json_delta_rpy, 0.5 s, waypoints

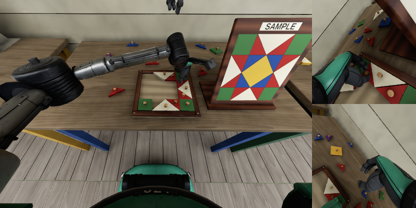R 665 -68 284, 0 -1 -100, 93 36 0, 29, tips 15 25 124, 24 69 125, 6 69 125, -10 40 66, -21 39 60. L 551 -126 48, 1 0 -100, -87 49 -1, 16, tips 16 -29 125, 24 -60 125, 6 -59 126, -10 -42 58, -22 -41 52. Base. Head 0 44. Camera 172 0 404, 55 0 -83, 0 -100 0

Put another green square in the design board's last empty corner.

{"right": {"position": {"x": -13.2, "y": 6.3, "z": 18.5}, "rotation": {"roll": 0.4, "pitch": 0.2, "yaw": 9.0}, "thumb": {"thumb_x": 0.4, "thumb_y": -0.6, "thumb_z": 0.0}, "index": {"index_x": 0.1, "index_y": 0.6, "index_z": 0.0}, "middle": {"middle_x": 0.0, "middle_y": 0.1, "middle_z": 0.0}, "ring": {"ring_x": 0.0, "ring_y": 0.0, "ring_z": 0.2}, "little": {"little_x": 0.4, "little_y": 0.0, "little_z": 0.0}}, "left": {"position": {"x": 47.6, "y": 55.3, "z": 33.5}, "rotation": {"roll": -0.1, "pitch": 0.5, "yaw": 0.0}, "grip": 0.29, "thumb": {"thumb_x": -0.6, "thumb_y": 4.4, "thumb_z": 0.0}, "index": {"index_x": 0.0, "index_y": -8.0, "index_z": 0.1}, "middle": {"middle_x": 0.0, "middle_y": -9.5, "middle_z": 0.1}, "ring": {"ring_x": 0.1, "ring_y": 1.4, "ring_z": 7.0}, "little": {"little_x": 0.4, "little_y": 2.1, "little_z": 6.8}}}
